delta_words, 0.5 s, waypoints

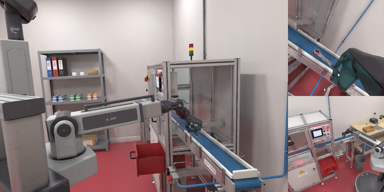R 280 378 1103, 4 98 17, 99 -7 15, 0, tips 18 37 103, 19 58 104, 7 33 71, -8 29 64, -17 31 57. Camera 1397, -1 13 99, 100 5 0

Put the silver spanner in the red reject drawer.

R left 104 up 26 away 63 tipaway 6 ccw 6 tipleft 6 open 1t500502498i501495497m500500499r500500500l500500501
